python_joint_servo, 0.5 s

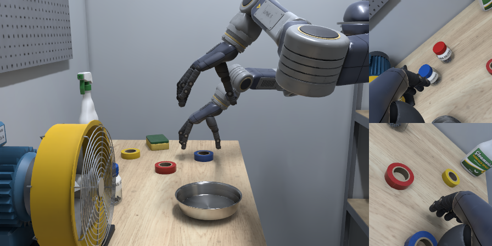R joints 58 64 -89 101 39 -68 45, 534 -223 51, 1 0 -100, 100 0 1, 92, tips 15 -7 124, 21 100 126, 4 100 125, -13 100 121, -28 100 105. L joints 21 91 -71 98 57 -97 69, 512 38 238, 0 0 -100, -100 0 0, 96, tips 15 12 123, 21 -106 124, 4 -106 125, -13 -107 122, -28 -104 102. Torso joints 633. Camera 511 935 396, 6 -97 -23, -100 -6 -1
right.servo_j([1.014, 1.110, -1.554, 1.766, 0.673, -1.187, 0.790])
right.gripper.move(0.092)
right.move_thumb(0.015, -0.007, 0.124)
right.move_index(0.021, 0.100, 0.126)
right.move_middle(0.004, 0.100, 0.125)
right.move_ring(-0.013, 0.100, 0.121)
right.move_little(-0.028, 0.100, 0.105)
left.servo_j([0.370, 1.591, -1.243, 1.708, 1.003, -1.701, 1.205])
left.gripper.move(0.096)
left.move_thumb(0.015, 0.012, 0.123)
left.move_index(0.021, -0.106, 0.124)
left.move_middle(0.004, -0.106, 0.125)
left.move_ring(-0.013, -0.107, 0.122)
left.move_little(-0.028, -0.104, 0.102)
torso.move(0.633)

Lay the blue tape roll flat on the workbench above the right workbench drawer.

right.servo_j([1.087, 1.103, -1.597, 1.798, 0.671, -1.157, 0.773])
left.servo_j([0.370, 1.591, -1.243, 1.707, 1.004, -1.701, 1.204])
